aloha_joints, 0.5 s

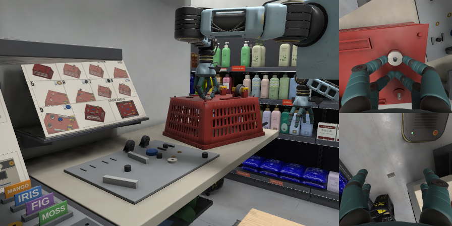R joints -12 15 7 126 17 -115 -87, 334 -302 46, 0 0 -100, 0 100 0, 112, tips 19 -66 131, 19 66 131, -19 66 131, -19 -66 131. L joints 93 50 -95 105 -90 88 142, 469 200 200, 0 2 -100, 5 100 2, 28, tips 19 21 131, 19 -23 131, -19 -7 131, -19 5 130. Torso joints 742. Base. Camera -363 887 303, 84 -51 -17, -52 -85 0
[1.620, 0.871, -1.658, 1.826, -1.564, 1.527, 2.479, 0.25, 0.019, 0.021, 0.131, 0.019, -0.023, 0.131, -0.019, -0.007, 0.131, -0.019, 0.005, 0.130, -0.204, 0.257, 0.125, 2.194, 0.304, -1.999, -1.515, 1.00, 0.019, -0.066, 0.131, 0.019, 0.066, 0.131, -0.019, 0.066, 0.131, -0.019, -0.066, 0.131, 0.742, 0.000, 0.000, 0.000]

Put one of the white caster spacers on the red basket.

[1.622, 0.873, -1.661, 1.828, -1.563, 1.524, 2.478, 0.44, 0.019, 0.032, 0.131, 0.019, -0.034, 0.131, -0.019, -0.026, 0.131, -0.019, 0.025, 0.131, -0.203, 0.257, 0.125, 2.195, 0.305, -2.000, -1.515, 1.00, 0.019, -0.066, 0.131, 0.019, 0.066, 0.131, -0.019, 0.066, 0.131, -0.019, -0.066, 0.131, 0.742, 0.000, 0.000, 0.000]
